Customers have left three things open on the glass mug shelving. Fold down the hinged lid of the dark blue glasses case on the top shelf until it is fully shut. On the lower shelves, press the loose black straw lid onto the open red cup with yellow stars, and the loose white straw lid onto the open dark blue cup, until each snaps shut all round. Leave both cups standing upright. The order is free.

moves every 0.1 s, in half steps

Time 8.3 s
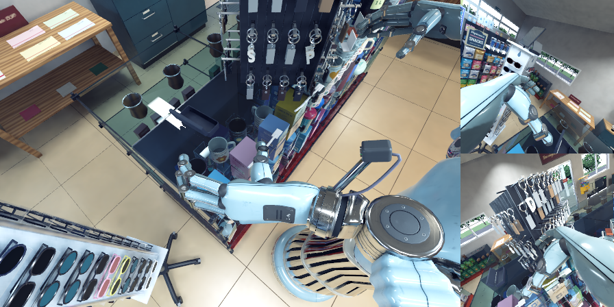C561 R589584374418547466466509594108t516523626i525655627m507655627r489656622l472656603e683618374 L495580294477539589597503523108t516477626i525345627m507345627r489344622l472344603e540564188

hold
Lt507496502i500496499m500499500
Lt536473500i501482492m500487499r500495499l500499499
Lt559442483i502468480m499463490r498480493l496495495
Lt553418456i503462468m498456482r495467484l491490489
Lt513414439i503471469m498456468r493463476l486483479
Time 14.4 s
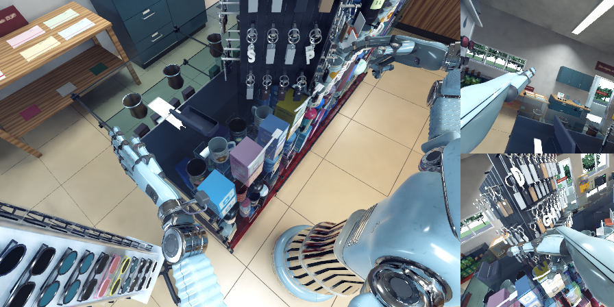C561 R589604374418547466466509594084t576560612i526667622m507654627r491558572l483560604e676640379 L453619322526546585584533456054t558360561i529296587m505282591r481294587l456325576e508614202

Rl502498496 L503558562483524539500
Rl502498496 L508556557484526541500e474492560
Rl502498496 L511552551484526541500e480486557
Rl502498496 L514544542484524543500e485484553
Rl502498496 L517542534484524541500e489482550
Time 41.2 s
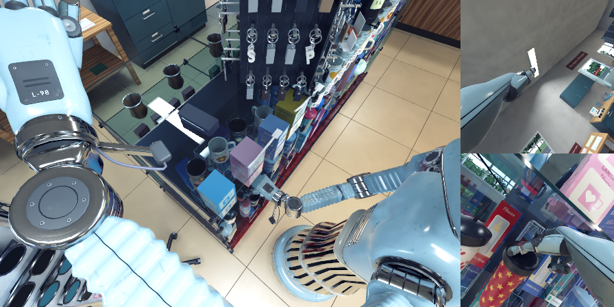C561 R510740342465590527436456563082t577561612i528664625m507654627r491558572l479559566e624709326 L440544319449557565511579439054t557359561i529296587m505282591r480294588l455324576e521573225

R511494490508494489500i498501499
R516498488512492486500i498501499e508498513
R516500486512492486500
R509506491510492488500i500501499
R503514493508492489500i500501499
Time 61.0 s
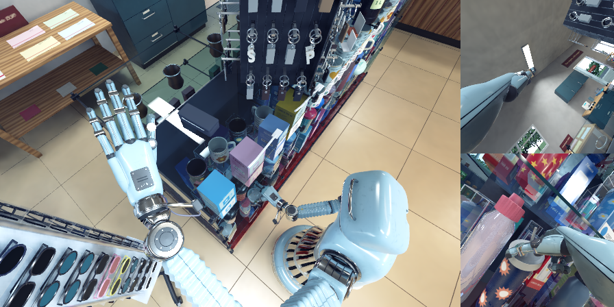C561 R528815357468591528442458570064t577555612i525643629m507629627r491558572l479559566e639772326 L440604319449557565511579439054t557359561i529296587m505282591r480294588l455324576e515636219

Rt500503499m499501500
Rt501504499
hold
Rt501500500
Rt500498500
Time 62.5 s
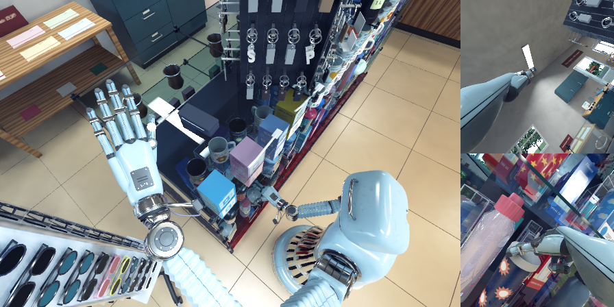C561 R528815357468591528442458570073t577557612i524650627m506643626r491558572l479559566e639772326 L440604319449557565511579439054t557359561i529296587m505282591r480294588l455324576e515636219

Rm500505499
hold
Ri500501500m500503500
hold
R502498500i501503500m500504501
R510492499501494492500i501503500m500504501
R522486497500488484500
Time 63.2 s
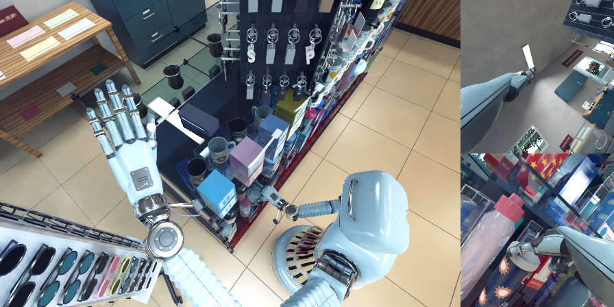C561 R529814357470591528440459569079t577557612i525654627m506651627r491558572l479559566e640772326 L440604319449557565511579439054t557359561i529296587m505282591r480294588l455324576e515636219

R542486484496480484500i500501500
R558488469492476489500m500501500
R555490460493476491500e569476528
R536494456493480493500e546480522
R504500457495490495500e506496501
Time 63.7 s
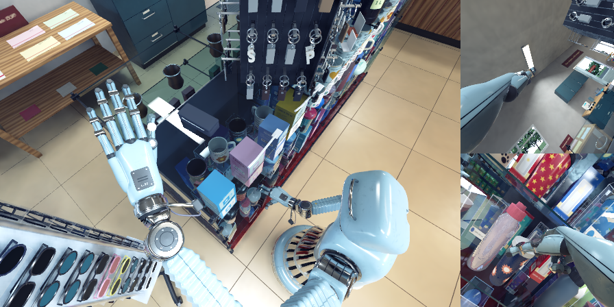C561 R541811348476595518423470557080t577557612i525655627m506652627r491558572l479559566e656767333 L440604319449557565511579439054t557359561i529296587m505282591r480294588l455324576e515636219

R478504461497498496500
R476510475
R485516494
R494516501
R500518500m501499501
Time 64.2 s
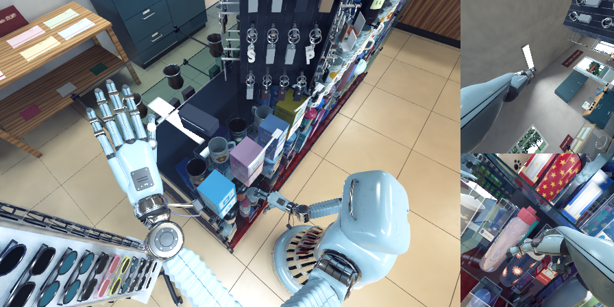C561 R537813343477596517422471556081t577557612i525655627m506654626r491558572l479559566e651769329 L440603319449557565511579439054t557359561i529296587m505282591r480294588l455324576e515636219

R502522500m501497503
R504526499i499499501m501494505
R504528499i499498501
R504530499i499496502
R504530501i500494503m501490504
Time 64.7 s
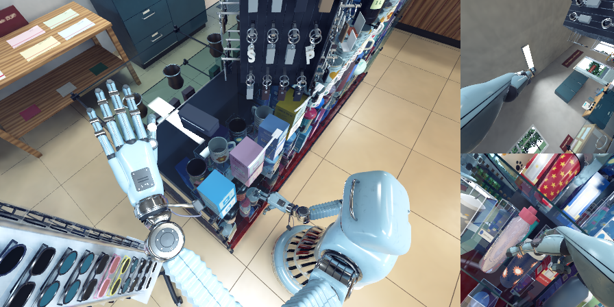C561 R537815343473594519424467555083t577557612i525657627m506658626r491558572l479559566e651769328 L441603319449557565511579439054t557359561i529296587m505282591r480294588l455324576e514636219

Ri500493503m501488504
Ri500492503m501487503
Ri500492503m501487503
R504524499m501488503 L498500502
R506508499i500494502m501489503
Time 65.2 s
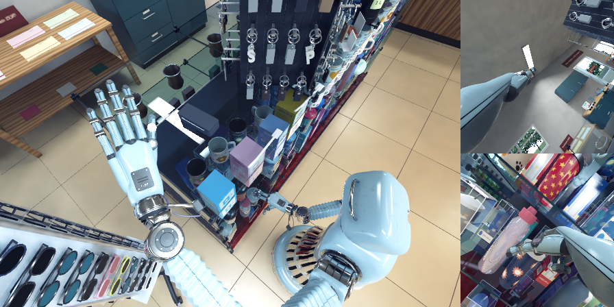C561 R536815343473594520424466555081t577557612i525654628m507655625r491558572l479559566e651769328 L441603319449557565511579439054t557359561i529296587m505282591r480294588l455324576e514636219

R510490501492498489500i500495502m501491504
R531484502495492493500i500498501m500492504
R553486504498486498500i500504499m499496503e558472540
R574490508500482502500i500506498m498503501e579458545
R586496508503478506500m499506498e590444535
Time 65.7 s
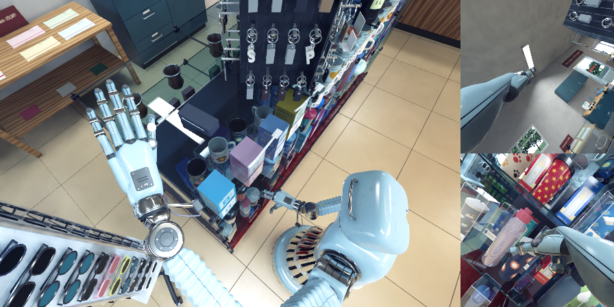C561 R547811343473595516418469548076t577557612i525654628m506646630r491558572l479559566e664763335 L440604319449557565511579439054t557359561i529296587m505282591r480294588l455324576e515636219

R590498507503478508500i500502499m500506497e591436525
R584498506503478506500e579438517 L500500498
R553500502501486504500e548460507
Re516486502
L500500500
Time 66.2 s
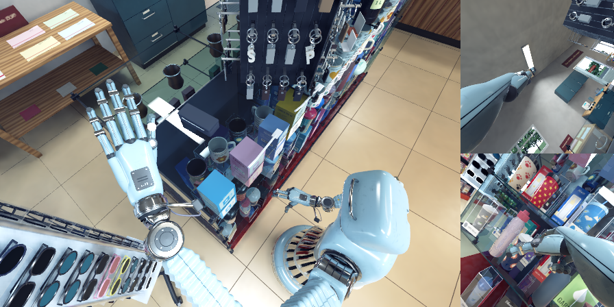C561 R563811344466593513414464535080t577557612i525655627m506652627r491558572l479559566e680751338 L440603319449557565511579439054t557359561i529296587m505282591r480294588l455324576e515636219

R500500500
hold
hold
hold
hold
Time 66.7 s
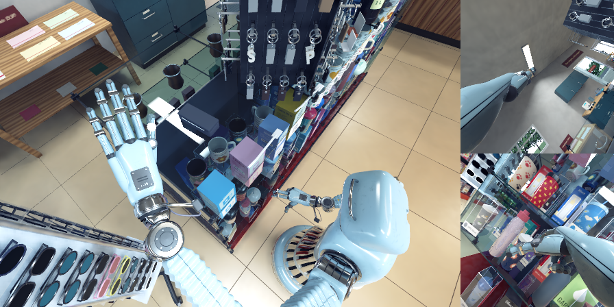C561 R563811344466593513414464535080t577557612i525655627m506652627r491558572l479559566e680751338 L440603319449557565511579439054t557359561i529296587m505282591r480294588l455324576e515636219

hold
hold
hold
hold
hold
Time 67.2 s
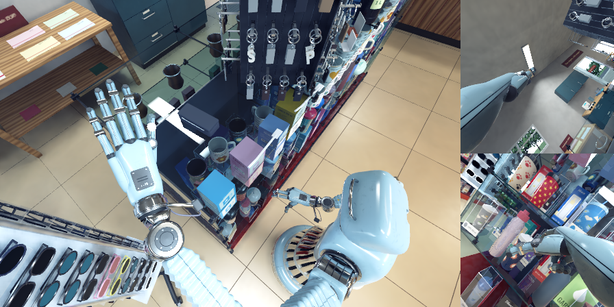C561 R563811344466593513414464535080t577557612i525655627m506652627r491558572l479559566e680751338 L440603319449557565511579439054t557359561i529296587m505282591r480294588l455324576e515636219

done
